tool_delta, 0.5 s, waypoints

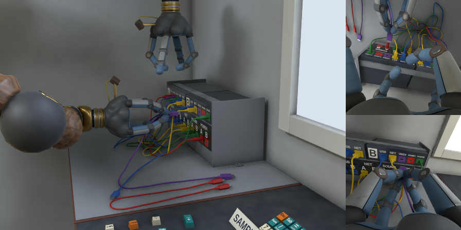R -37 259 1088, 96 4 26, 19 59 -78, 2, tips 0 -13 178, 11 -1 177, -1 8 178, -10 1 178. L -6 131 1158, 0 100 0, -97 0 23, 23, tips 0 21 163, 146 0 158, 0 -21 162, -144 0 159. Base. Camera 1209, -1 23 97, 100 3 0

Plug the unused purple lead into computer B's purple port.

R498500531500500500498t500509495i489500493m501487492r513499492 L500501500500500500501t500500500i501500500m500499500r498500498 B500500500
